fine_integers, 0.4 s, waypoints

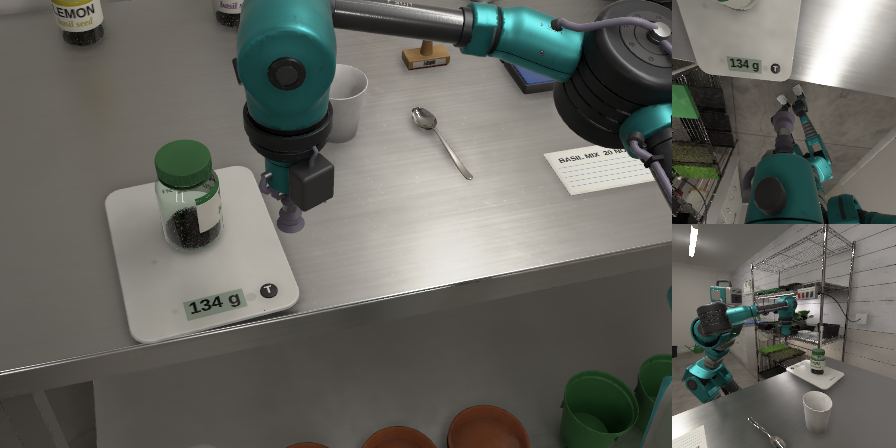R 478 -225 134, 0 0 -100, -36 -93 0, 40. Camera 208 182 637, 33 -61 -72, -86 -50 2
47770,-22514,13407,30854,-5811,54,4000

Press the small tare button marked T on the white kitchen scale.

47356,-22317,14210,30840,-5808,-28,4000
